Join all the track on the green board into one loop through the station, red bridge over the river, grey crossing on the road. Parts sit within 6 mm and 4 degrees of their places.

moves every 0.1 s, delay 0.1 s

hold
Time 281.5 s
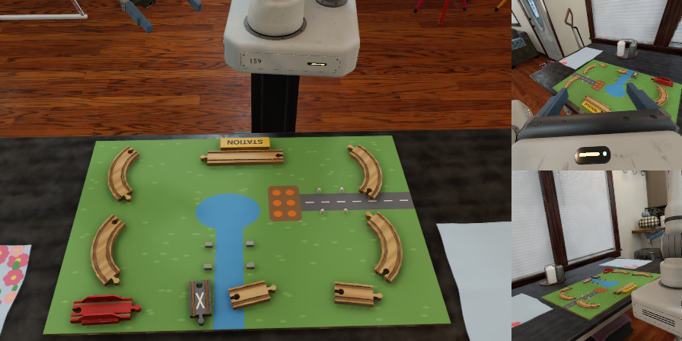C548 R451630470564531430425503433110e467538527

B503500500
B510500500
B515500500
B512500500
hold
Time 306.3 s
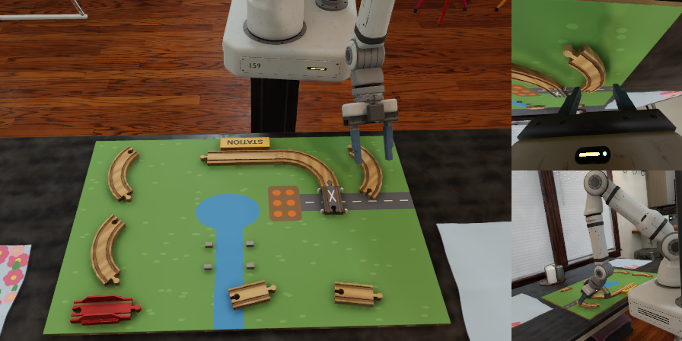C548 R556697436511574434599500517059e547560477

R500512499
R500510499500500500489
R500507500
R500505501
hold
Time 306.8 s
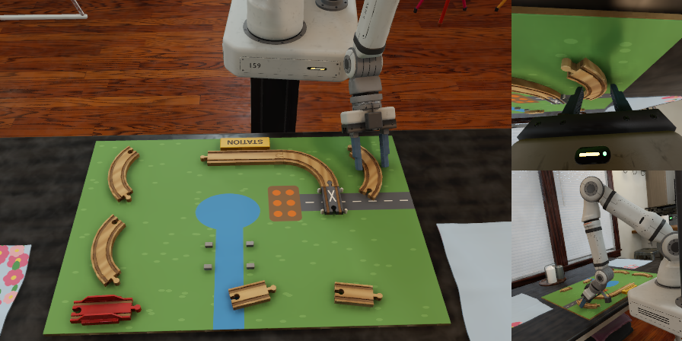C548 R556701436512574434599499517048e549565474

hold
R500500500500500500479
hold
hold
hold
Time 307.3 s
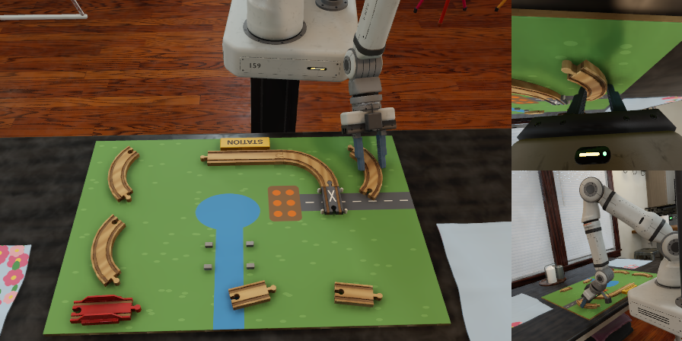C548 R556702436512574434599499517037e550565473

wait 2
R500490500
R499481499
R496478493500504500500
R491479485500508500500
R486482476500511500500
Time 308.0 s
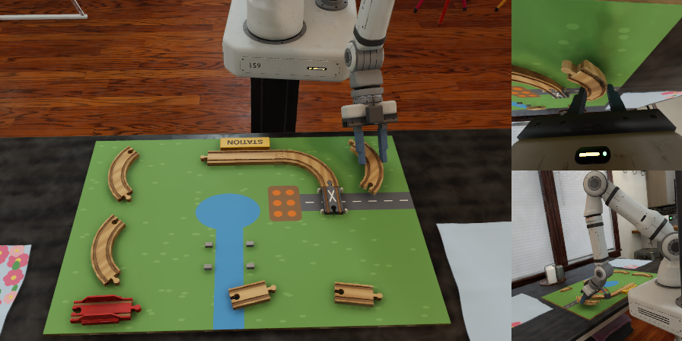C548 R555695434509574433599499513037e544558479

R480485469500515500500
R477490464500517500500
R476494463500518500500
R476497463500519500500
R476499462499520500500
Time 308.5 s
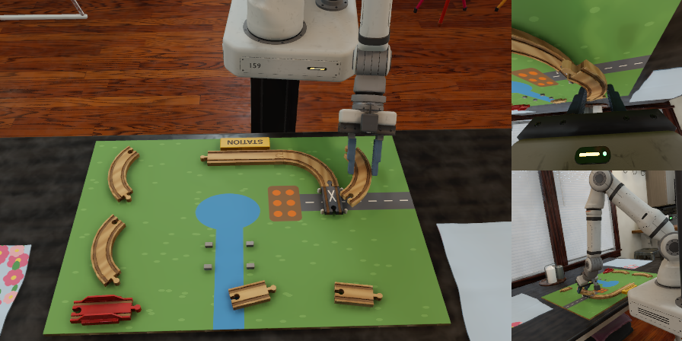C548 R546689418492574434599499488037e537556477

R476502462499519501500
R476505463500519501500
R477509466500518500500
R479512469500516500500
R483514474500513500500
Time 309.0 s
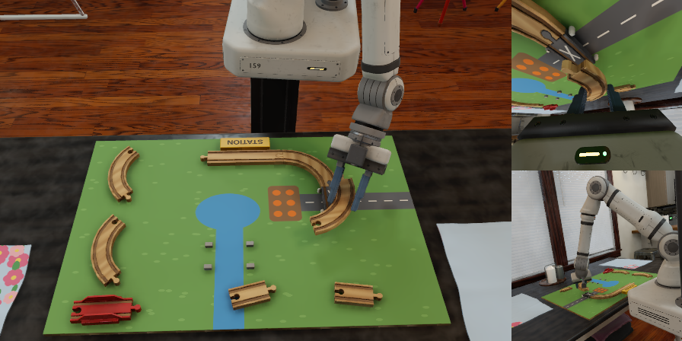C548 R533691398470574440589499454037e534563467

R487514480499510500500
R491512488499507500500
R495508493500504500500
R498503497
hold
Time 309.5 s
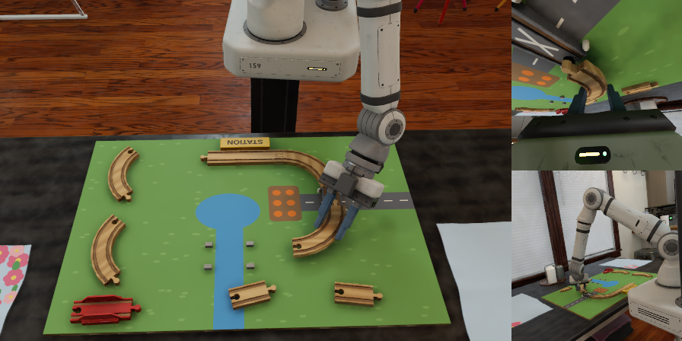C548 R527698388460574446580499440037e533571458

hold
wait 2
R500501500
R500502500
R500503500
R500504500
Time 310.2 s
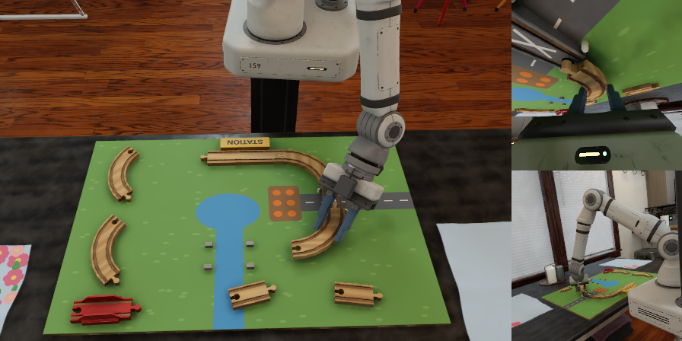C548 R527699388460574446580499440037e534572458

R500505500
R500505500
R500505500
R500505500
hold
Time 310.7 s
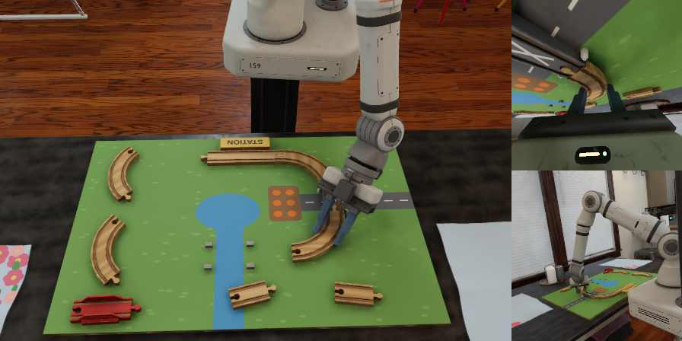C548 R527702388460574446580499440037e534574456

hold
hold
R500500501500500500515
hold
hold
hold
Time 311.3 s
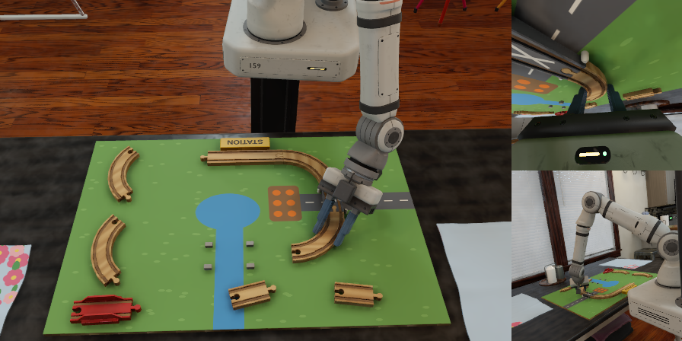C548 R527702388460574446580499440042e534575456

R500500500
hold
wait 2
R500491500500501500508
R499482499
R493478494500503500500
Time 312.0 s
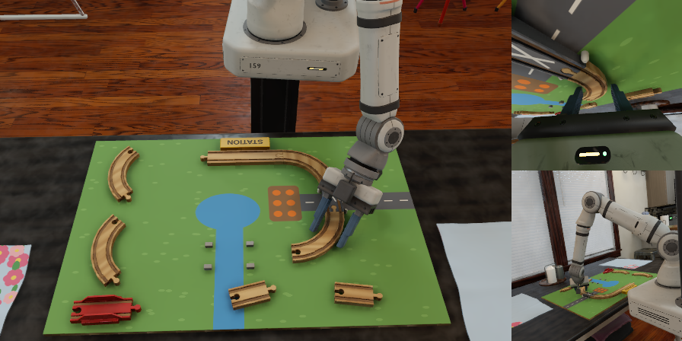C548 R527701388459574446579499439052e534574457

R485480488500507500500
R476483481499511501500
R470486476499514501500
R466490473499516501500
R463494471499517501500
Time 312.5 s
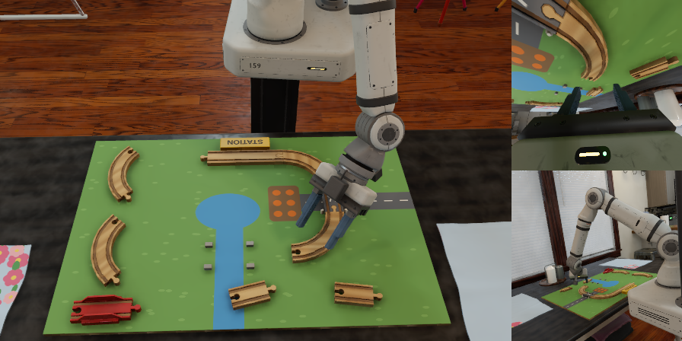C548 R518691381451573453569499428060e529571457

R462499471499518502500
R463502471499518502500
R465506472499517501500
R468509475499515501500
R474511480500512501500
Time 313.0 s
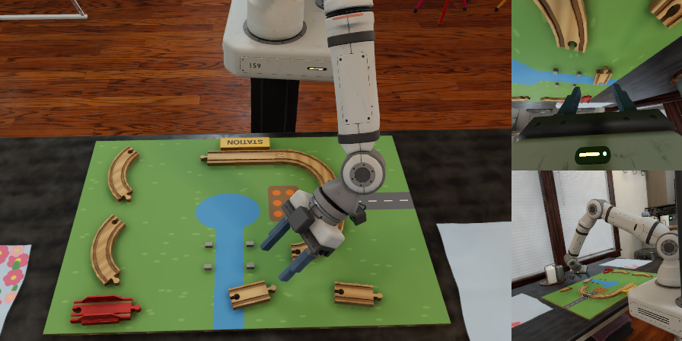C548 R497691363436572472540499408060e519587444

R480510485500509501500
R487508490499506501500
R493506494499504501500
R497503497
hold
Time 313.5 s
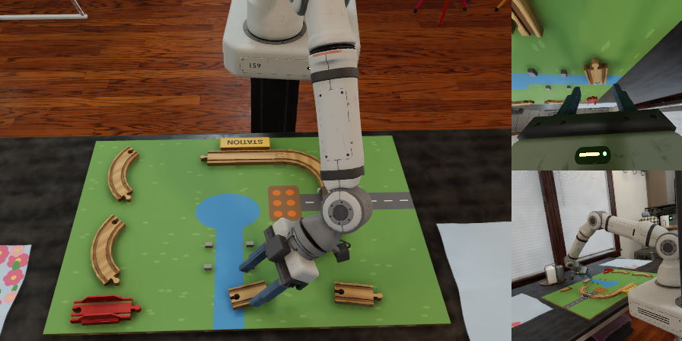C548 R489696357432571481527500404060e517596439

hold
hold
R500505500500499500500
R500510500
R500512500
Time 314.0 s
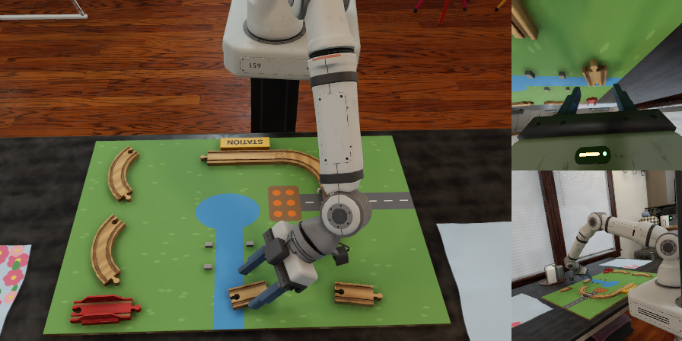C548 R489698357432571480528500404060e517597439

R500509500500500500488
R500507500
R500504500
hold
hold
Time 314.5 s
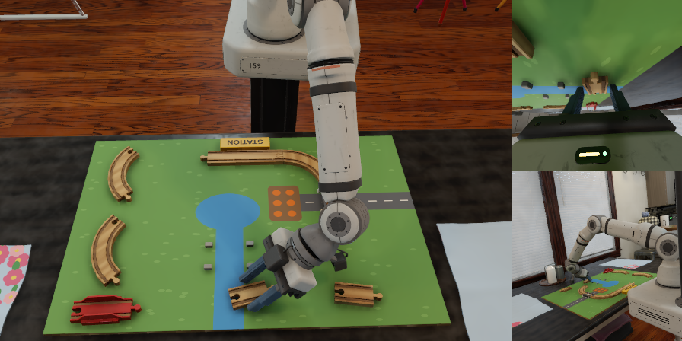C548 R489702357432571480528500404048e517600438

R500500501500500500480
R500500500
hold
hold
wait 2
R500490501
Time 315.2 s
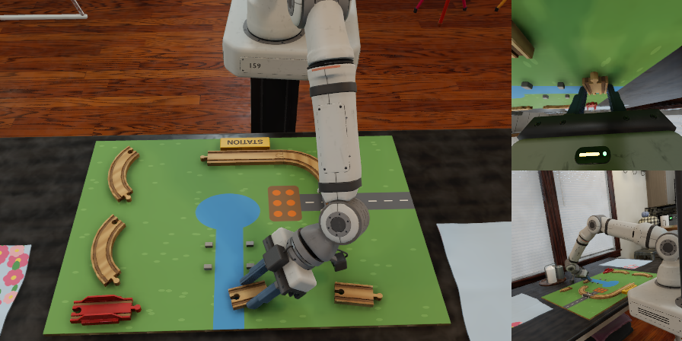C548 R489702357432571480528500404037e517600438

R500481502
R503477507500502500500
R507480514500505500500
R512485522500507500500
R515491529500509500500
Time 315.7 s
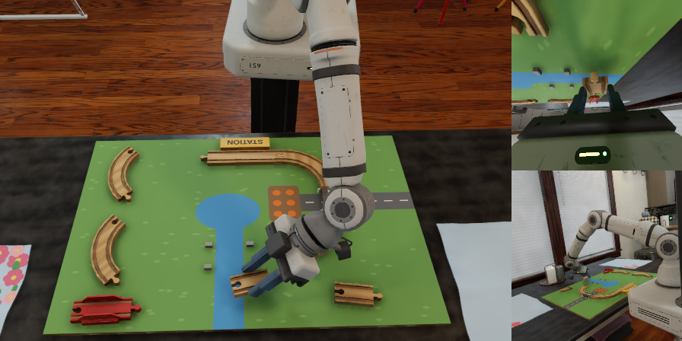C548 R490694360432571482525500403037e518593441

R517499532500510500500
R516506531501511500500
R514511526501509500500
R511514520500507500500
R507512514500505500500
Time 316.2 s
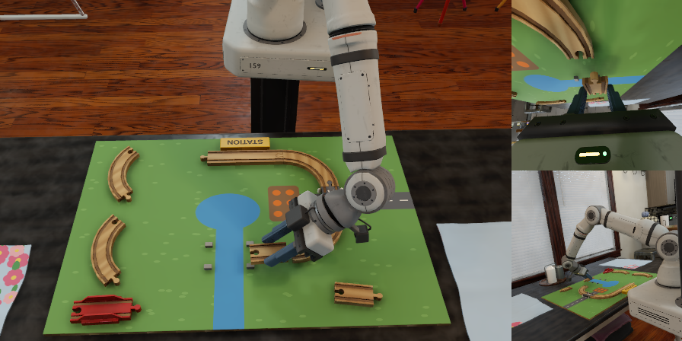C548 R498694375429571494508500400037e523589444

R504509508
R502505504500501499500
hold
hold
hold
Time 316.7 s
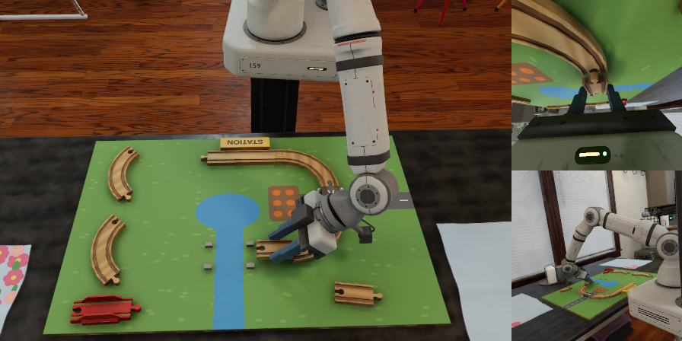C548 R500698379430571498503500400037e525590444

R499501499
R500502499500499501500
R500503500
R500503500
R500504500
R500505500
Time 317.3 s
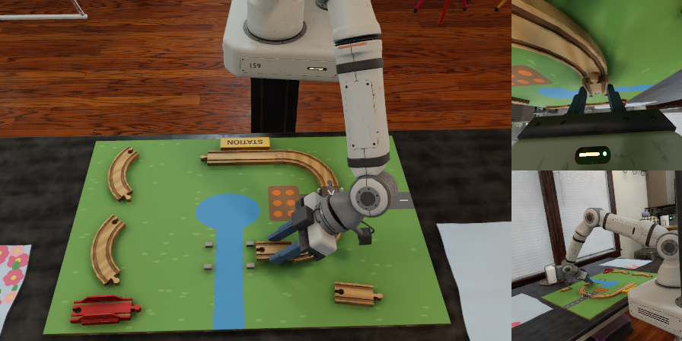C548 R500699379429570497504500400037e525591443

R500505500
R500505500
hold
hold
hold
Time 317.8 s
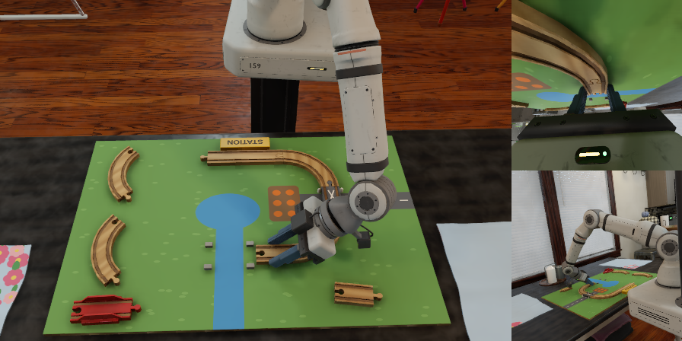C548 R500702379429570497504500400037e525593442

R500500500500500500515
hold
hold
hold
hold
hold
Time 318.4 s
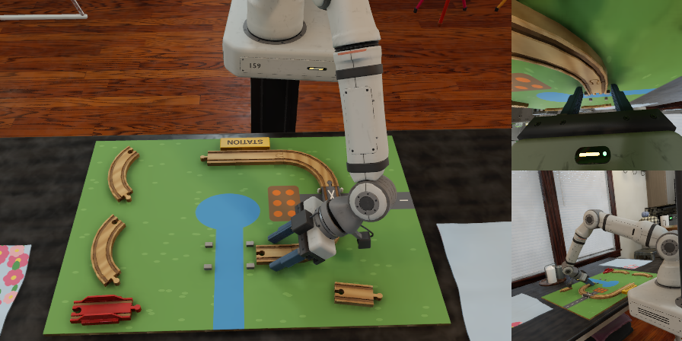C548 R500702379429570497504500400052e525593442

R500491501500500500508
R498482500
R491478497
R482480493
R472483489
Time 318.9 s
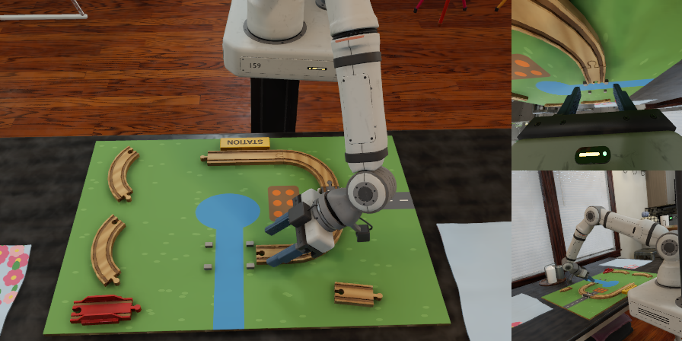C548 R498695378429570497504500400060e524589444

R464485486
R458490484
R455494483500499500500
R454497483
R454499483
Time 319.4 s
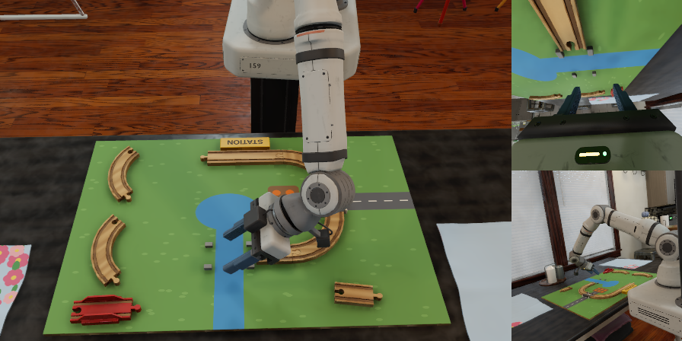C548 R477689370429571497505500400060e512588443

R454500482
R454500482500499500500
R454499483
R455499483
R455501482
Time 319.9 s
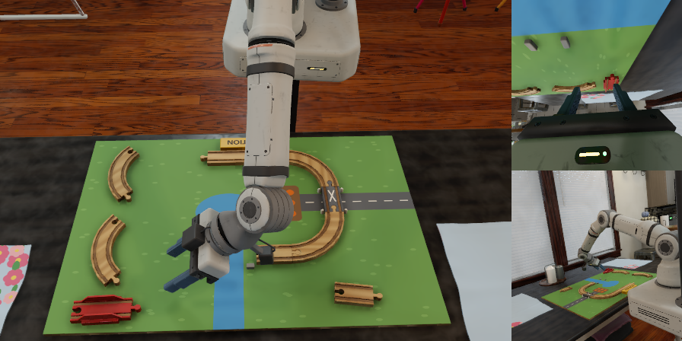C548 R452689360430571497505500400060e498594439

R455503483499499500500
R457504484
R461504485
R468506488500499501500
R475506491
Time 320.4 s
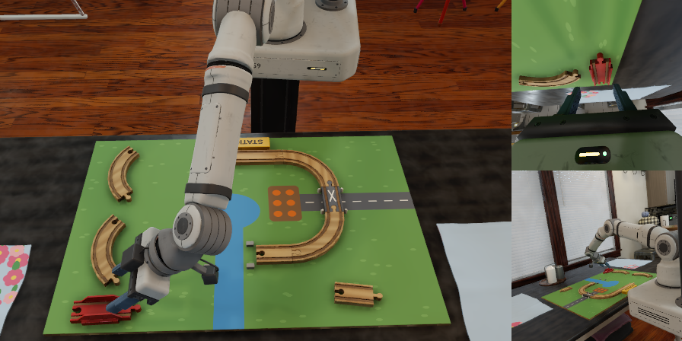C548 R430691351430571496506500400060e486608436

R484505494
R491504496
R496502498
hold
hold
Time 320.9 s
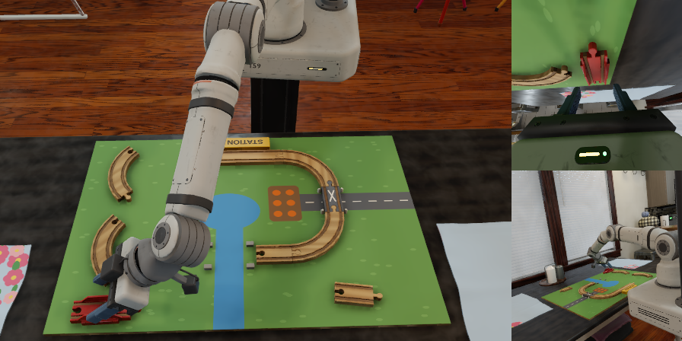C548 R424694348430571495507500400060e482616435

hold
R501505500
R501510500
R500512499
R500510499500500500488
R500507500
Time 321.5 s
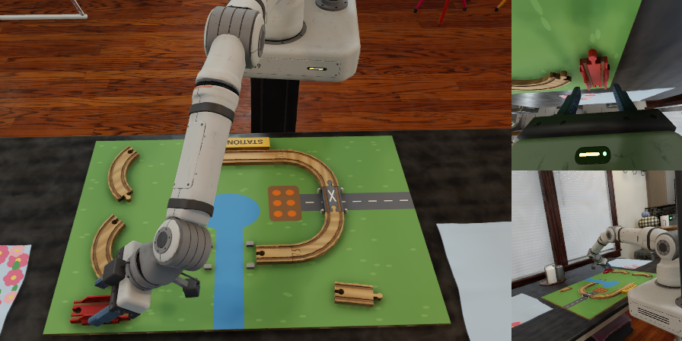C548 R424697348430571495507500400060e482620435

R500504501
R500502501
hold
hold
R500500500500500500480
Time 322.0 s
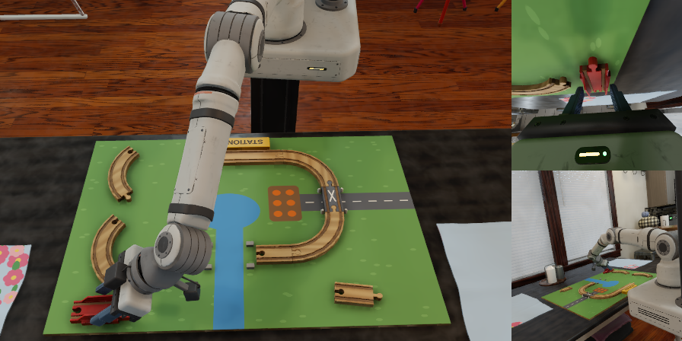C548 R424699348430571495507500400048e482621435

hold
hold
hold
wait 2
R500490500
R501481501
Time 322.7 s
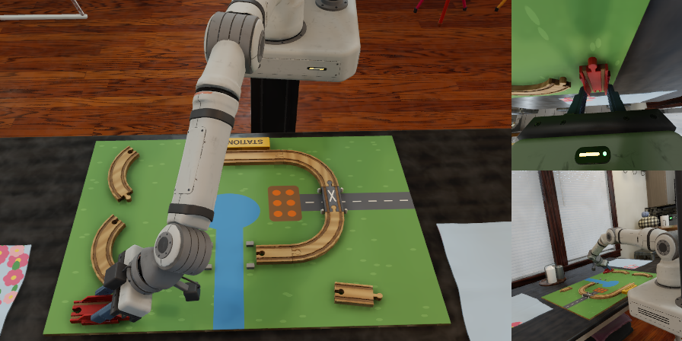C548 R424699348430571495507500400037e482620435

R509476505
R518478509
R527481514
R534485519500501500500
R540489522
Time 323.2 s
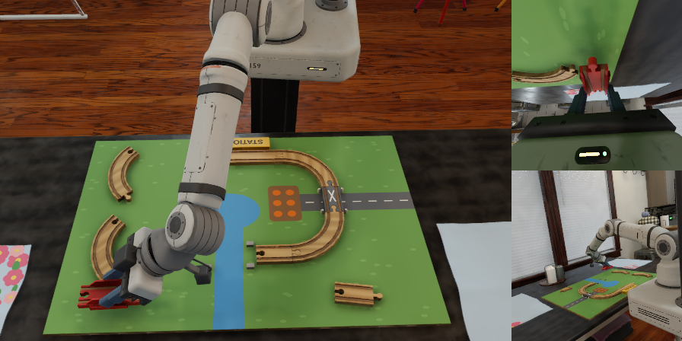C548 R432688353429571495507500400037e487601438

R544493523500501500500
R545497523
R544500524500502500500
R544503524
R544506523
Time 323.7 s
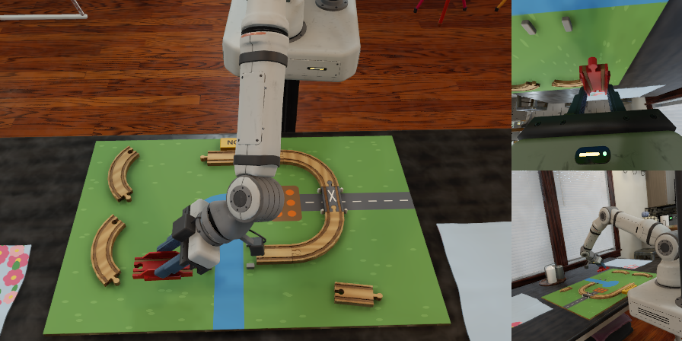C548 R453686364429570495505499400037e498589441

R541509522501501499500
R538513521
R531515517500501500500
R524515513500501500500
R516512509
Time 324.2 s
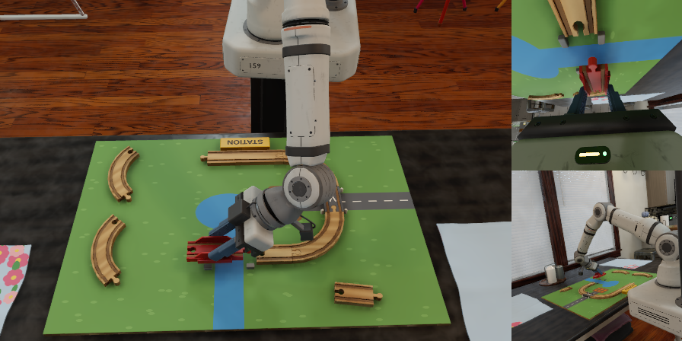C548 R475692376429570497504499400037e511586443

R509508505
R504504502
hold
hold
hold
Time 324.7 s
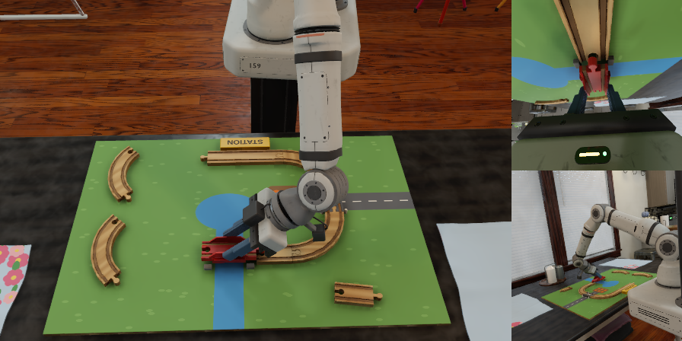C548 R479695378429571497503500400037e512586443

R500501500
R500502499
R500503499
R500504500
R500505501
R500505500
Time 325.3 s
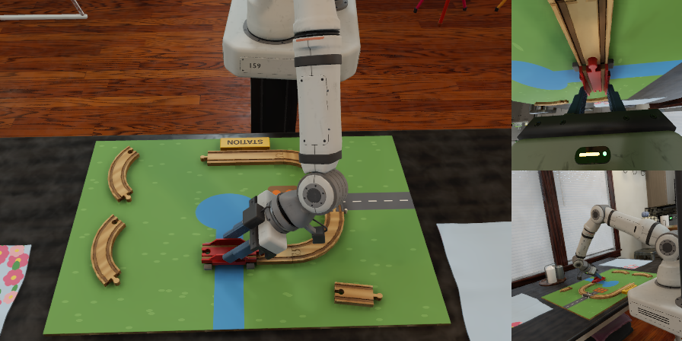C548 R479697378429571497503500400037e512588442

R500505500
R500504500
R500503500
hold
hold
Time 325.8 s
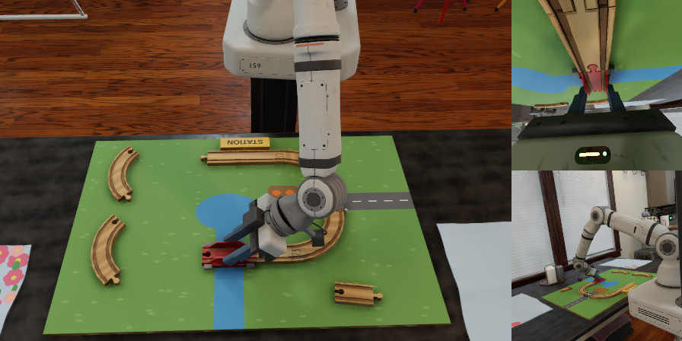C548 R479699378429571498503500400037e512589442

R500500500500500500515
hold
hold
hold
R500500501
hold
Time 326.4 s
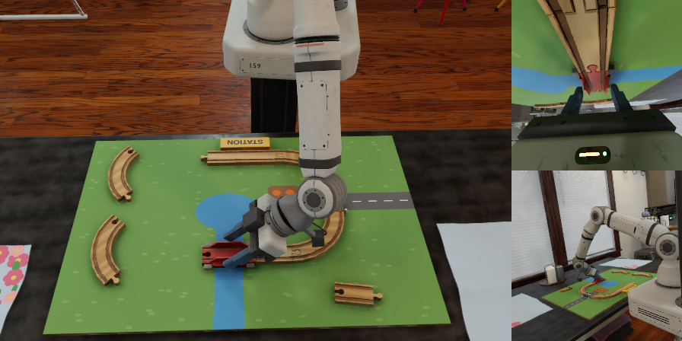C548 R479699378429571498503500400052e512589442

hold
hold
R500493500500500500508
R499486500
R495482500500497500500
R489483500500493500500
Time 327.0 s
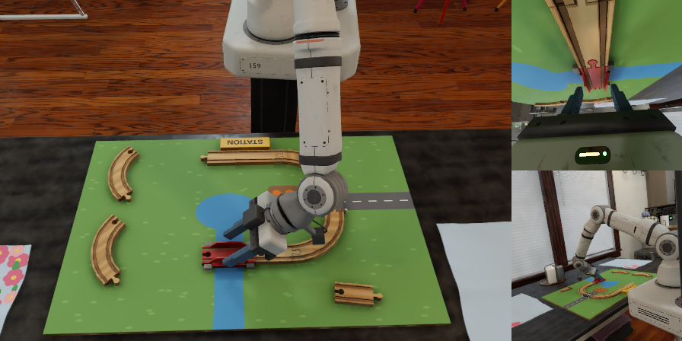C548 R479697378429571497503500400052e512587443

R483486500500489500500
R478489500500485500500
R475492500500483500500
R474494501500482500500
R474497501499482500500
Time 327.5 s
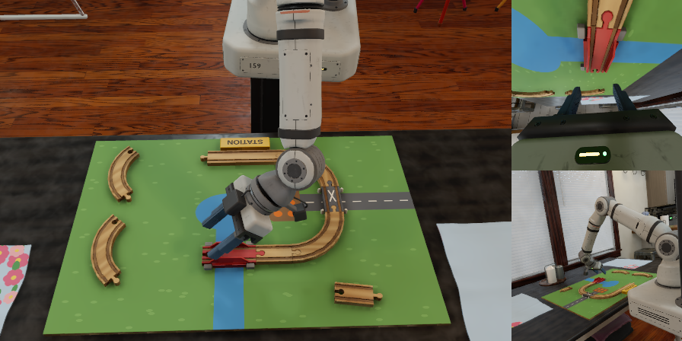C548 R468690378432571480528500404060e504575449

R473499501499482500500
R473500501500481500500
R474500501500481500500
R475500501500482500500
R475500501500482500500
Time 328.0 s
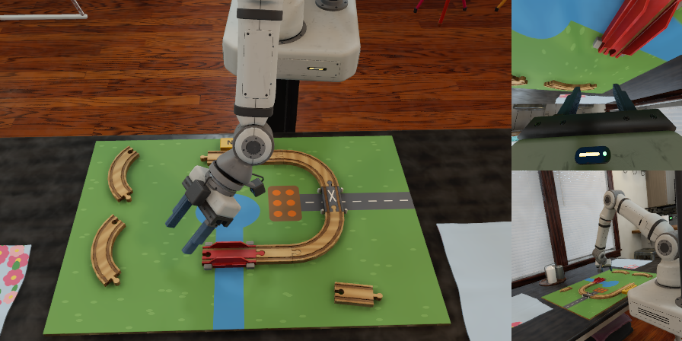C548 R453689378443570457559499419060e491570454

R477499501500483500500
R479499502500484500500
R480500501500485501500
R481500501500486501500
R482500501500486500500
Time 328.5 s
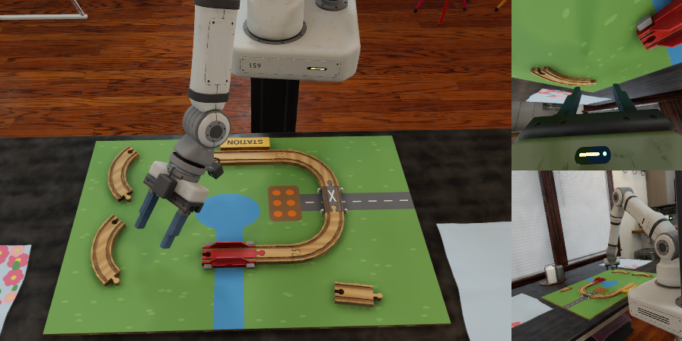C548 R442689379458570443580499440060e478568458

R483499501500487500500
R484499501500488500500
R485500501500488500500
R485500502500488500500
R485500502500488500500
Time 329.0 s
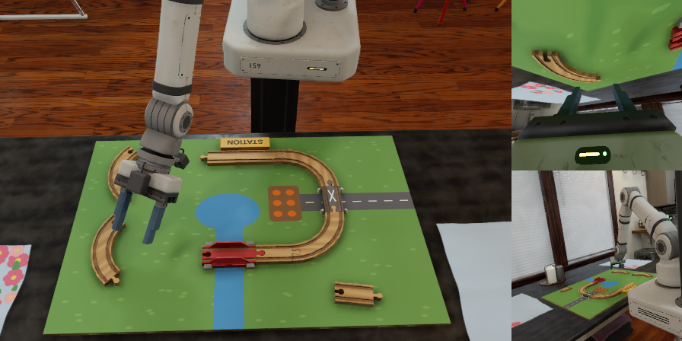C548 R434689379471570435591499458060e470568461

R485500502500488500500
R485500502500489500500
R485501502500489500500
R485503502500488500500
R485507502500488500500
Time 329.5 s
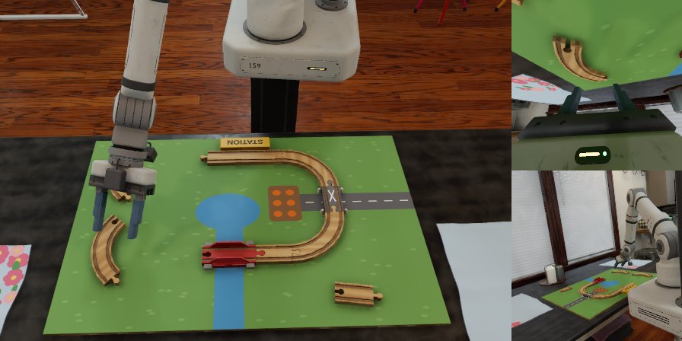C548 R425689380485571431598499478060e460571464

R485510502500488500500
R487510502500490500500
R490510503500492500500
R494508502500494501500
R496506501500496500500
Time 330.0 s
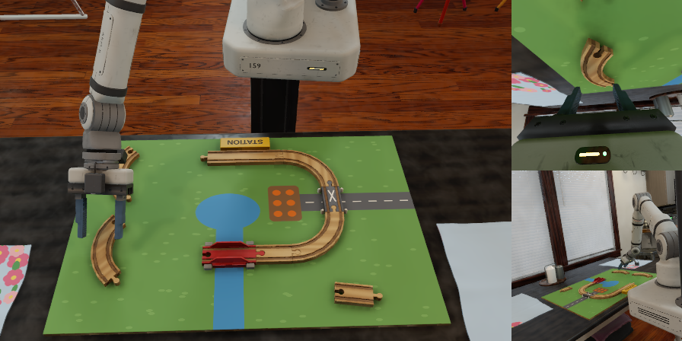C548 R418694381499571429600499497060e451577465

hold
hold
hold
hold
hold
R500506499
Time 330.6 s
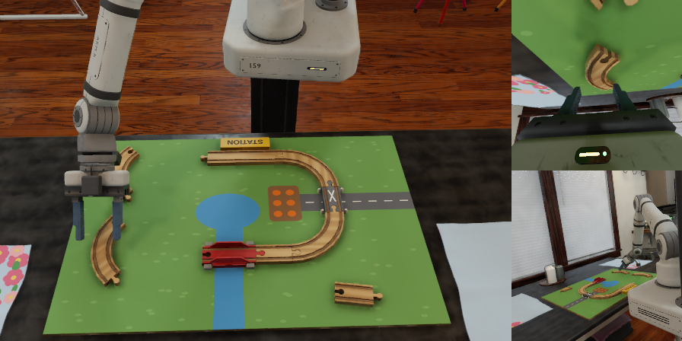C548 R417696381502571429600499501060e449579465

R501511499500500501500
R501513499
R500510500499500500489
R500507500
R500504500500500500500
